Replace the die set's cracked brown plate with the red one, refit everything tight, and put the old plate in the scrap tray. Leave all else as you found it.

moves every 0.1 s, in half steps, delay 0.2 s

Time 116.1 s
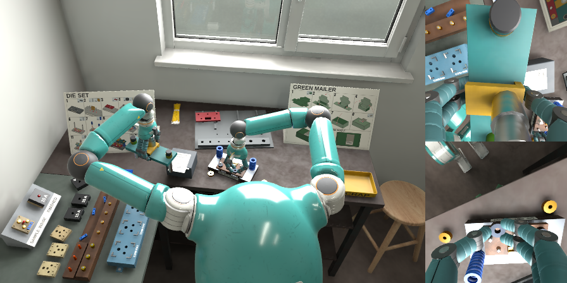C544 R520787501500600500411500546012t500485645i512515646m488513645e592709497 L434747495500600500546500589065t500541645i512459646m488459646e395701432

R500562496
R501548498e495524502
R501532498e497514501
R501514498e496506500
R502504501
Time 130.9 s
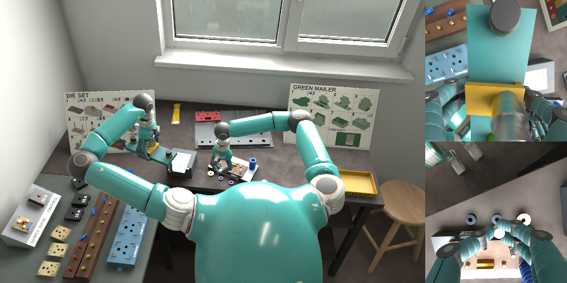C544 R506792506500600499411500546004t500490645i512509646m488513646e578714497 L434747495500600500546500589065t500541645i512459646m488459646e395701432

hold
hold
R503510499502502501500
R503522497
R504524495501500503500
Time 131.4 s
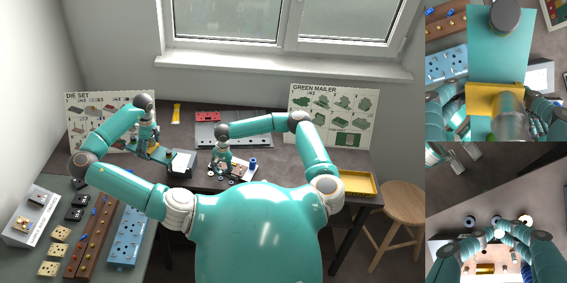C544 R506793506499600500411499546004t500490645i512509646m488513646e578714497 L434747495500600500546500589065t500541645i512459646m488459646e395701432

R503520497
R503516499
R500514500
R500508500
hold
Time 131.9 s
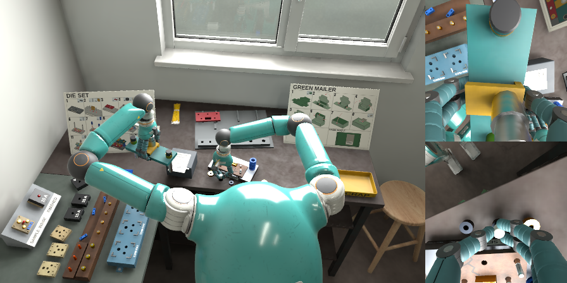C544 R507799505498600500411498546004t500490645i512509646m488513646e579718497 L434747495500600500546500589065t500541645i512459646m488459646e395701432

hold
R501498498t500508497i500495499m500492497
Rt500503499i500498499m500497499
R501496498t500499500i500501500m500501500
R500492500t500498500i500502500m500502500
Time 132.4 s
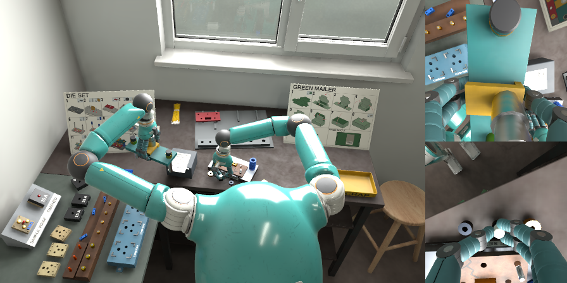C544 R507799505498600500411498546005t500489645i512509646m488513646e579718497 L434747495500600500546500589065t500541645i512459646m488459646e395701432

R500480500t500497500i500503500m500503500
R502466501500494500500t500496500i500504500m500504500
R504454500501466498500t500487500i500515500m500512500
R508450501500436500500t500480500i500521500m500519500e512470498
R520454509500416500500t500475500i500526500m500525500e522474499
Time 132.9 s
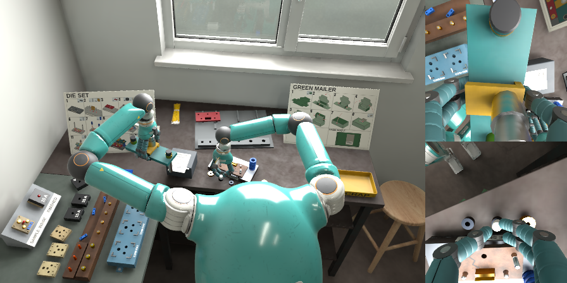C544 R507792506498600501407498537018t500482645i512516646m488520646e580715497 L434747495500600500546500589065t500541645i512459646m488459646e395701432

R533466519500410500500t500476500i500524500m500523500e530486500
R543482523501408498500m500514500e535492500
R548492525501406498500m500506500
R551498524500406500500
R549502523500408500500
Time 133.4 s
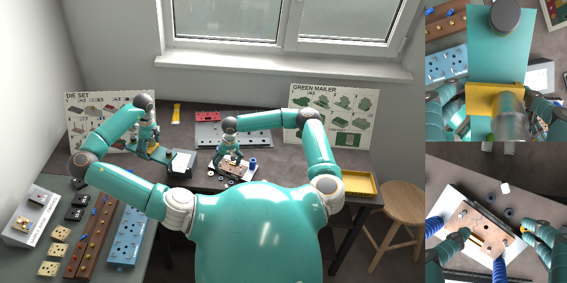C544 R515785510499600500409499458077t500452645i512546646m488547647e588711497 L434747495500600500546500589065t500541645i512459646m488459646e395701432

R540510519501418498500
R529514514501434498500e518506499
R517510507500462500500e509500499
R506502502500486500500
hold
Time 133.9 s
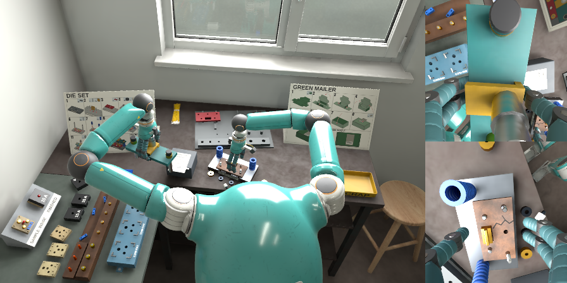C544 R525787515500600500453500412078t500452645i512547646m488547647e596713497 L434747495500600500546500589065t500541645i512459646m488459646e395701432

hold
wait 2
R501510498
R501524498
R501534498
R500534500
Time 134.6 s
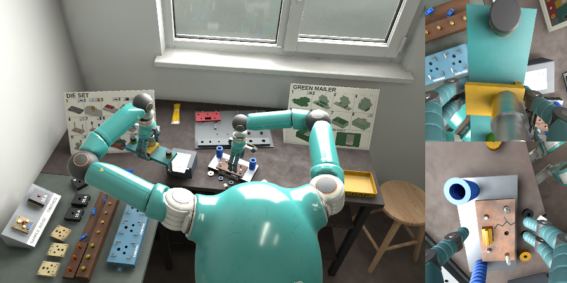C544 R525789515500600500454500411078t500452645i512547646m488547647e595714497 L434747495500600500546500589065t500541645i512459646m488459646e395701432

R500530500
R501522498
R501512498
hold
hold
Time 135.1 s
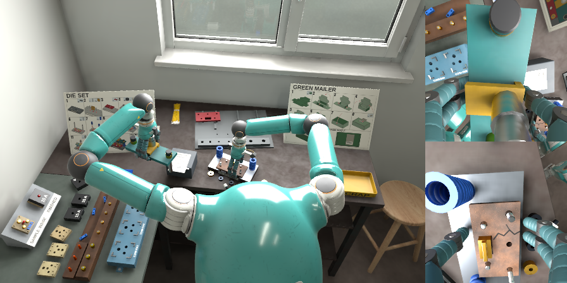C544 R525796515500600500454500411079t500451645i512547646m488547647e594718497 L434747495500600500546500589065t500541645i512459646m488459646e395701432

hold
Rt500506500i500494500m500495500
R503500499
hold
Rt500505500i500499500m500495500
Rt500505500m500495500
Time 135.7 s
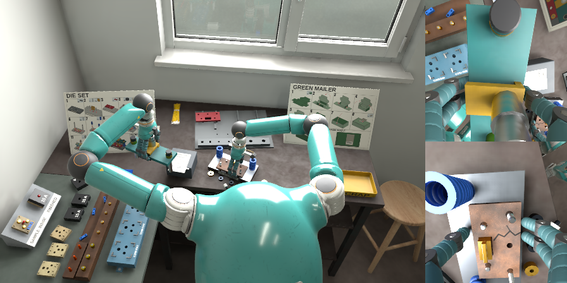C544 R525796515500600500454500411072t500455645i512543646m488544647e595718497 L434747495500600500546500589065t500541645i512459646m488459646e395701432

Rt500505500m500500499
Rt500505500m500501500
Ri500496500m500496500
Rt500512499i500490499m500489499
Rt500519497i500484498m500483498
Rt500521497m500483498
Rt500522496i500483498m500483498
hold
Rm500482498
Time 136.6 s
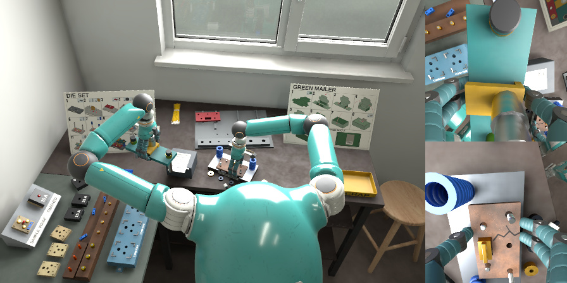C544 R525796515500600500454500411065t500459645i512540646m488540647e595718497 L434747495500600500546500589065t500541645i512459646m488459646e395701432

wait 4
R500496500494500498500
R499490502489500495500
R499484502488500493500
R499482502488500493500
R499486502
R500494500496500498500
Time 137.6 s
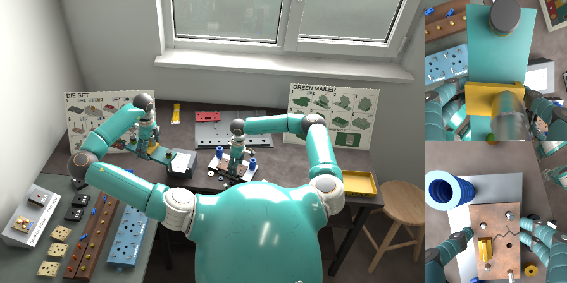C544 R525794515504600493454496411064t500459645i512540646m488540647e591718497 L434747495500600500546500589065t500541645i512459646m488459646e395701432

hold
hold
R501502498505500504500
R502508496510500507500
R502510496514500508500
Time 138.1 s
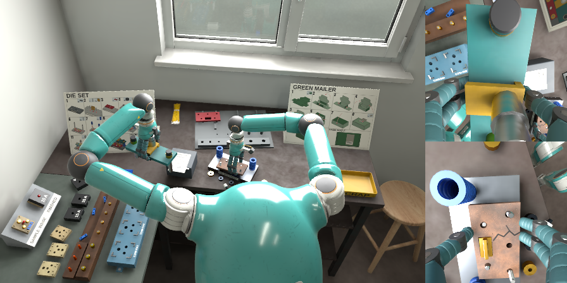C544 R525794515506599491454494411064t500459645i512540646m488540647e591718497 L434747495500600500546500589065t500541645i512459646m488459646e395701432

R502510496512500507500
R501506498507500505500
R501504498
Re498492499
hold
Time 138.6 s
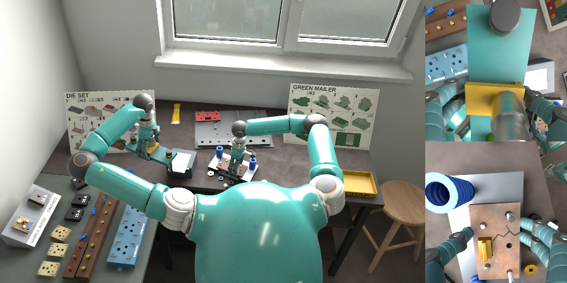C544 R525796515500600500454500411064t500459645i512540646m488540647e595718497 L434747495500600500546500589065t500541645i512459646m488459646e395701432

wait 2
Rt500519497i500486498m500485498
Rt500508499i500494499m500494499
Rt500499500i500501500m500501500
Rt500498500i500502500m500502500
R500498500t500497500i500503500m500503500
R497498501t500497500i500504500m500504500
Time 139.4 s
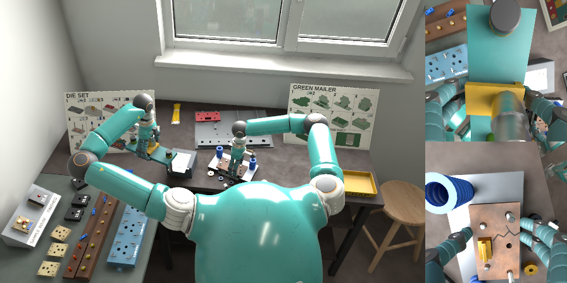C544 R525796515500600500454500411068t500457645i512542646m488542647e594717497 L434747495500600500546500589065t500541645i512459646m488459646e395701432

R492498503t500497500
R483498508
R467498516502500501500
R455500524
R458504521
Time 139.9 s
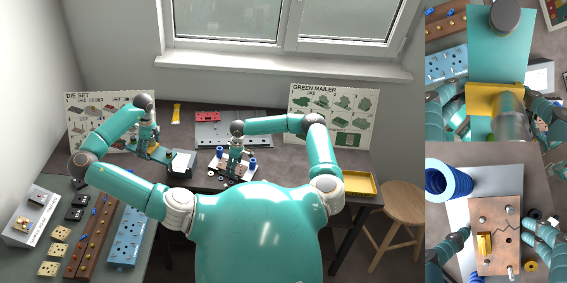C544 R521796517500600500454500411075t500453645i512545646m488545647e590718497 L434747495500600500546500589065t500541645i512459646m488459646e395701432

R470504513
R487502505
hold
hold
Rt500505500i500496500m500496500
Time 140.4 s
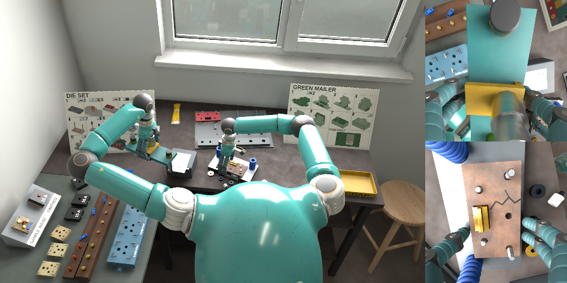C544 R514796521500600500454500411076t500453645i512545646m488546647e583720498 L434747495500600500546500589065t500541645i512459646m488459646e395701432

Rt500506500i500495500m500495500
Ri500495500m500495500
Rt500505500i500495500m500495500
Rt500501500i500495500m500495500
Rt500506500
Rt500521497i500486498m500486498
Rt500534492i500476495m500476495
Rt500537490i500473494m500473494
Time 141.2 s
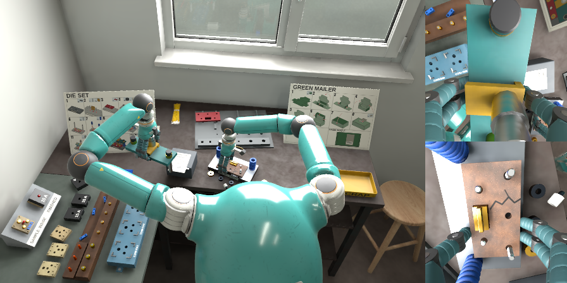C544 R514796521500600500454500411066t500458645i512540647m488540647e583720498 L434747495500600500546500589065t500541645i512459646m488459646e395701432

Rt500537489i500470493m500471493
hold
hold
R500500500498500499500
R500496500
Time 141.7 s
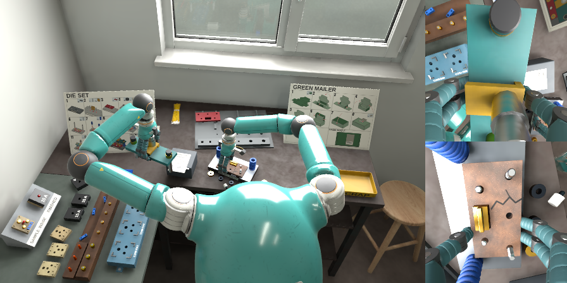C544 R514796521500600500454500411064t500460645i512540646m488540646e583720498 L434747495500600500546500589065t500541645i512459646m488459646e395701432

R500492500499500497500
R500488500
R500484500
R502482501500500500500
R500480500498500499500
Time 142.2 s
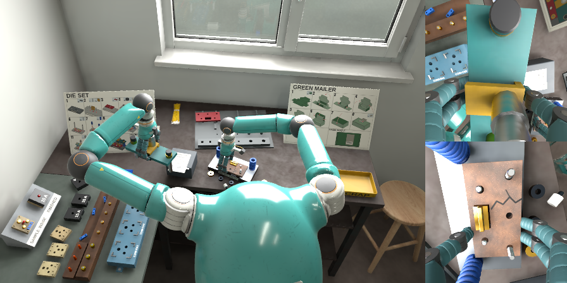C544 R514795521501600499454500411064t500460645i512540646m488540647e582720498 L434747495500600500546500589065t500541645i512459646m488459646e395701432

R500480500497500497500
R498480499500500496500
R499474497500500496500
R501474498
R501478498501500498500
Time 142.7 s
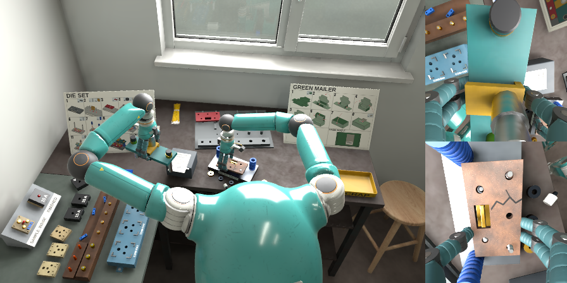C544 R514792521504600497454499411063t500460645i512540646m488540646e580718497 L434747495500600500546500589065t500541645i512459646m488459646e395701432

R503488499
R501490498
R501488498
R501486498
R503488499
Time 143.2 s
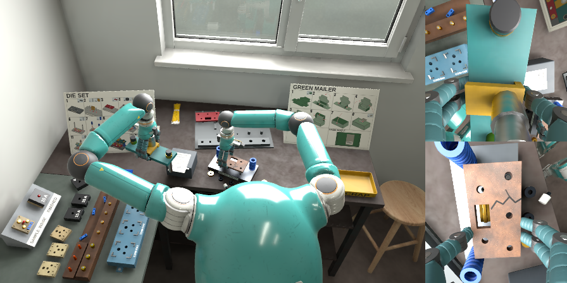C544 R514788521505600497454500411063t500460645i512540646m488540646e580716497 L434747495500600500546500589065t500541645i512459646m488459646e395701432

R503490499
R501492498
R501496498
hold
hold
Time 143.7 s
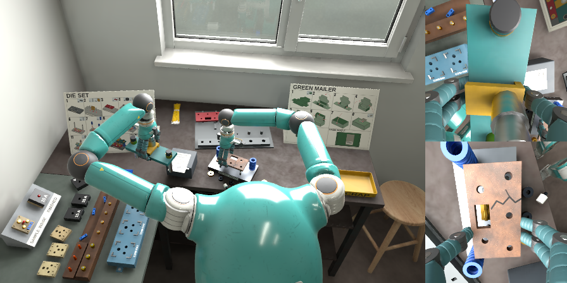C544 R514786521505600497454500411063t500460645i512540646m488540646e580715497 L434747495500600500546500589065t500541645i512459646m488459646e395701432

R495490487e491490501
R489478474e494482499
R487466460e501478498
R496464453e507476499
R525472463500496500500e533478499
R560486476500494500500e559486499
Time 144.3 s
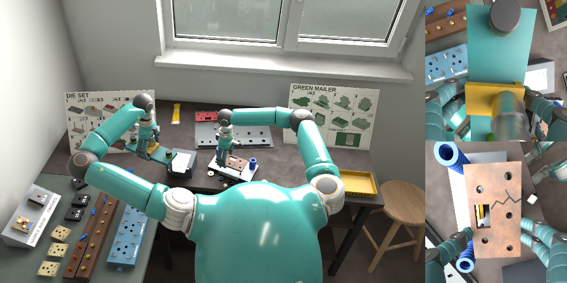C544 R512781514505600497454500411063t500460645i512540646m488540646e581710497 L434747495500600500546500589065t500541645i512459646m488459646e395701432

R589492486499494502500e589490495
R603496488499494502500e603490488
R610498488500492500500e606492480
R609498490500492500500e601492473
R607498489500492500500e599494466
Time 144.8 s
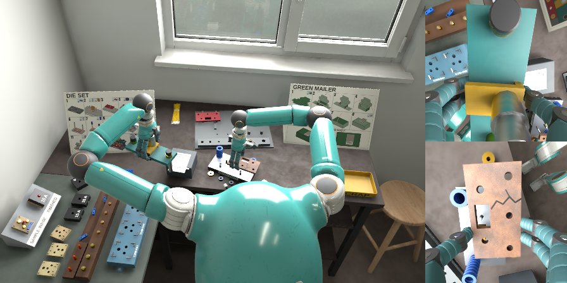C544 R531778509504600498459500409063t500460645i512540646m488540646e604707494 L434747495500600500546500589065t500541645i512459646m488459646e395701432

R609498490500492500500e596490458
R607498489499494502500e590488452
R607498489499494502500e589492445
R610498488500492500500e585494438
R609498490500492500500e579490432
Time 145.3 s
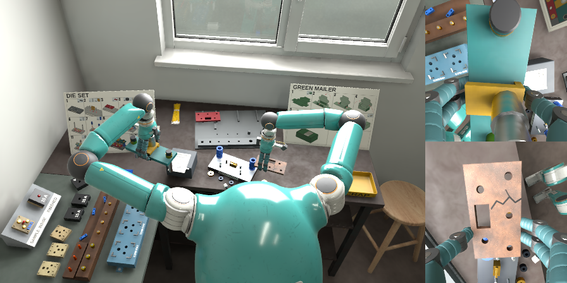C544 R563778506503600499466500406063t500460645i512540646m488540646e630705482 L434747495500600500546500589065t500541645i512459646m488459646e395701432

R609498490500492500500e572492429
R607498489500492500500e565492425
R607498489500494500500e560490421
R607498489500494500500e551490422
R610498488500492500500e545490419
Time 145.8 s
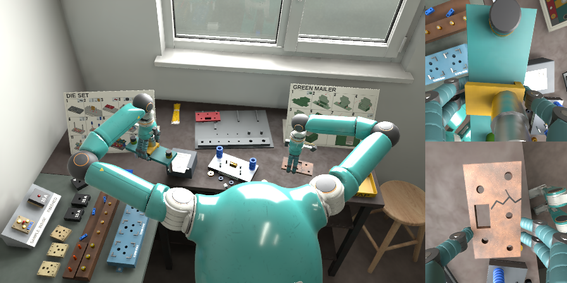C544 R589778504502600500472500404063t500460645i512540646m488540646e650703462 L434747495500600500546500589065t500541645i512459646m488459646e395701432

R607498489499492502500e537492422
R607498489499492502500e529490427
R607498489500492500500
R609498490500492500500
R607500489500494500500
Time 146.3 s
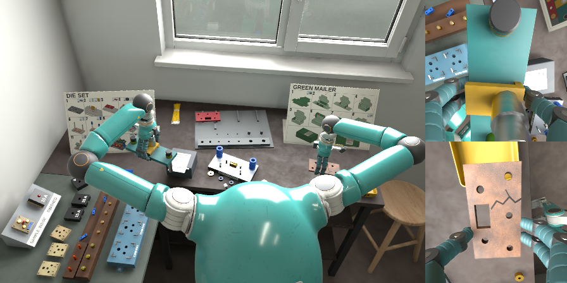C544 R618778501501600499479500402063t500460645i512540646m488540646e660700441 L434747495500600500546500589065t500541645i512459646m488459646e395701432

R602500489500494500500
R593506490500494500500
R568528494502494501500
R539548495500494500500
R517550496500496500500
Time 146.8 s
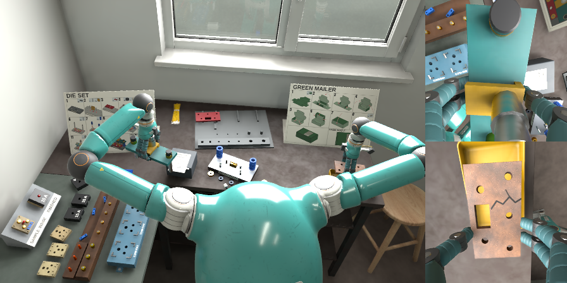C544 R644780499500600500485500401063t500460645i512540646m488540646e662698430 L434747495500600500546500589065t500541645i512459646m488459646e395701432

R505538498500496500500
R501520498
hold
hold
hold
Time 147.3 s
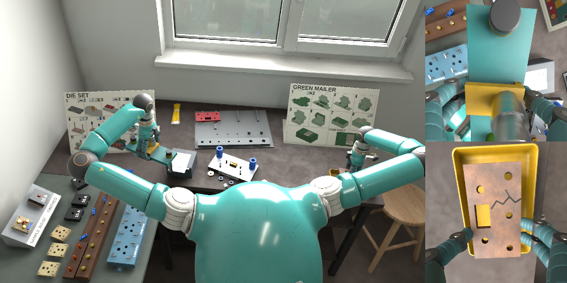C544 R648790499499600499488499401063t500460645i512540646m488540646e662699433 L434747495500600500546500589065t500541645i512459646m488459646e395701432

R502514496502500496500
R502528494501500494500
R500540496499500491500
R501542498499502491500
R501538498499502493500
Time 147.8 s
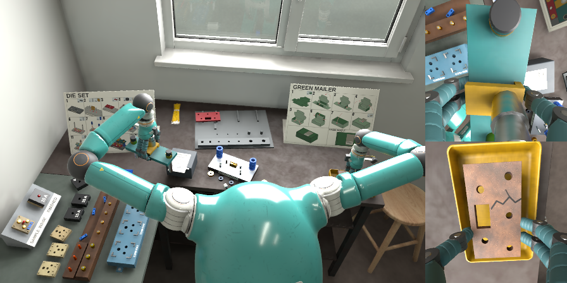C544 R648795498503600500488500401063t500460645i512540646m488540646e662700435 L434747495500600500546500589065t500541645i512459646m488459646e395701432

R501526498
R501514498
hold
hold
hold
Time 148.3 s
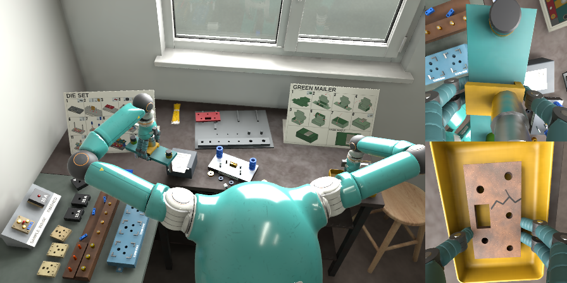C544 R648801498506600499487500401063t500460645i512540646m488540646e661702438 L434747495500600500546500589065t500541645i512459646m488459646e395701432

R500508500t500519497i500485498m500485499
Rt500501500i500500501m500500501
Rt500498500i500501500m500501500
R501506498t500498500i500502500m500503500
R501504498t500497500i500503500m500504501
R501498498m500503501
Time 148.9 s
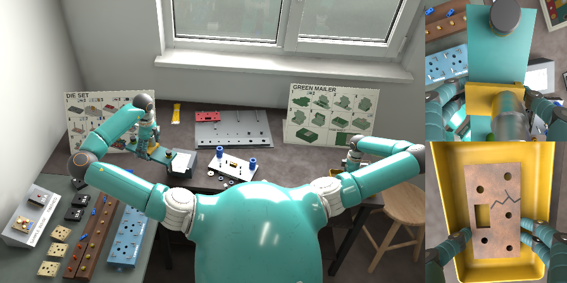C544 R648801498506600499487500401068t500457645i512542647m488541646e661702439 L434747495500600500546500589065t500541645i512459646m488459646e395701432

R501488498m500504501
R503476499i500503499m500504500
R501464498i500501500m500502500
R500460500m500499500
R501474498m500499500
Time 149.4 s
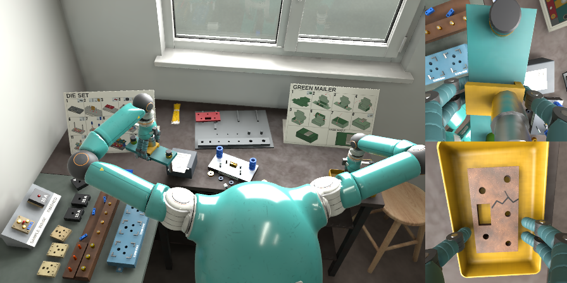C544 R648795498506600499487500401073t500455645i512545647m488545647e662701436 L434747495500600500546500589065t500541645i512459646m488459646e395701432

Ri500499500
hold
R502500501
R500496500t500505501i500496500m500496500
R498484499t500512500i500488500m500488500
R494470499500502500500t500512500i500488500m500488500
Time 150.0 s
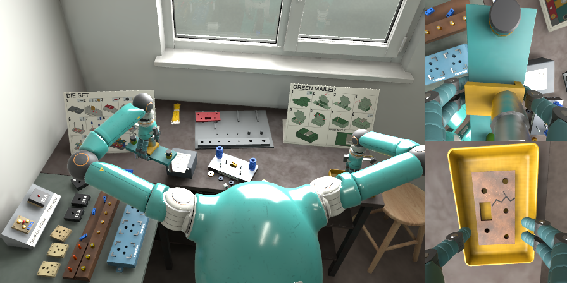C544 R648793498506600499487500401071t500456645i512544647m488544647e662700435 L434747495500600500546500589065t500541645i512459646m488459646e395701432

R474464500500514500500t500512500i500488500m500488500
R449466498500528500500t500511500i500489500m500488500
R423478497499542502500t500508499i500493499m500493499
R406494497499550502500t500502500i500497500m500498500
R398500495500554500500t500506499i500495499m500496499
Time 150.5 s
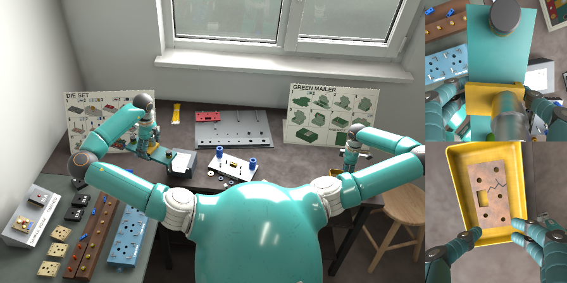C544 R637785498506600498469500405036t500474645i512527647m488526646e661699435 L434747495500600500546500589065t500541645i512459646m488459646e395701432

R395500496502554501500t500517494i500486496m500487496
R395500496501556503500t500504499i500497499m500497499
R398500495501556503500t500494502i500503501m500502501
R398500495502556501500e472512564
R397500497502556501500e466514570
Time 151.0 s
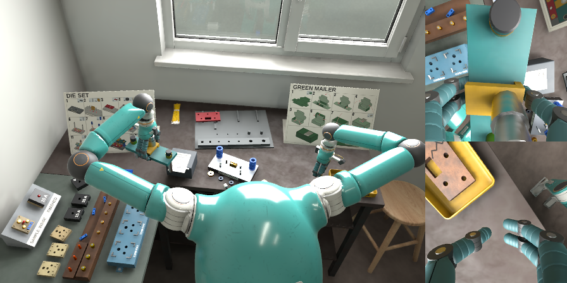C544 R606785497503600496424500436027t500478644i512522646m488522645e658704449 L434747495500600500546500589065t500541645i512459646m488459646e395701432

R397500497502556501500
R396500495499556502500
R396500495501556503500
R396500495502556501500
R395500496502556501500e430512572
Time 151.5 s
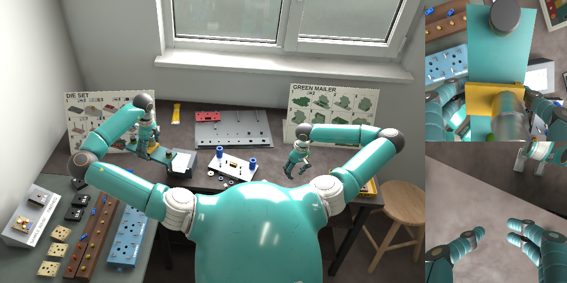C544 R581785496501600496403500476031t500475645i512524646m488523646e647709468 L434747495500600500546500589065t500541645i512459646m488459646e395701432

R397500497502556501500
R397500497502556501500
R398500495500554500500
R395498496503556499500
R396500495503556499500
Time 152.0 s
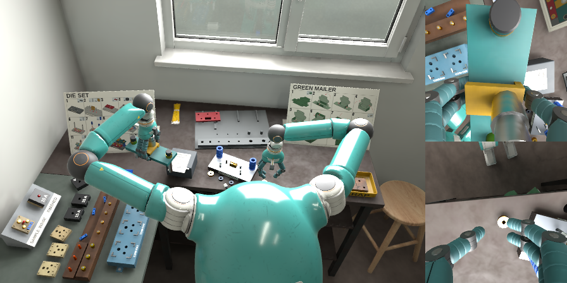C544 R553785495499600497403500526031t500475645i512524646m488523646e626713486 L434747495500600500546500589065t500541645i512459646m488459646e395701432

R396500495502556501500e403506539
R398500495502556501500e400502531
R399500496503554499500
R404504496503552499500
R424522496502546501500
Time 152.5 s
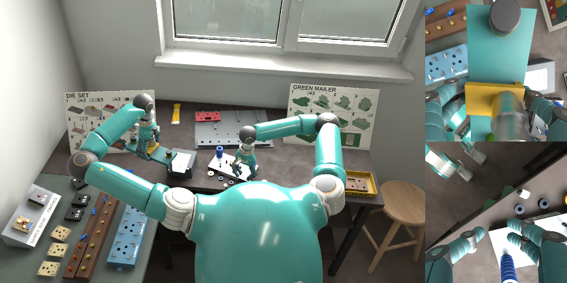C544 R524785494500600499429500570031t500475645i512524646m488523646e599715496 L434747495500600500546500589065t500541645i512459646m488459646e395701432

R447538497502540501500
R475542498500530500500
R492536499500522500500
R500520500
R501508498502504501500
